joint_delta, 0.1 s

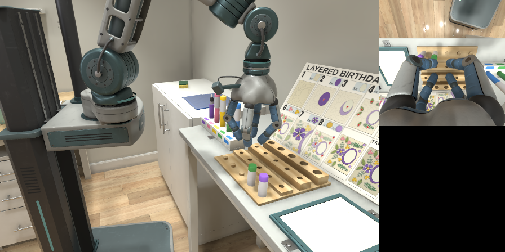R joints 67 -49 16 111 -1 53 -76, 466 -256 137, -1 1 -100, 52 86 0, 34, tips 0 -27 158, 27 0 157, 0 26 157, -27 0 157. Torso joints 592. Base. Camera 255 -813 406, 9 92 -38, 99 -11 -3

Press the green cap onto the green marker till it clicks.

R509516545495505456472501t500500500i500500500m500500500r500500500 B500500500
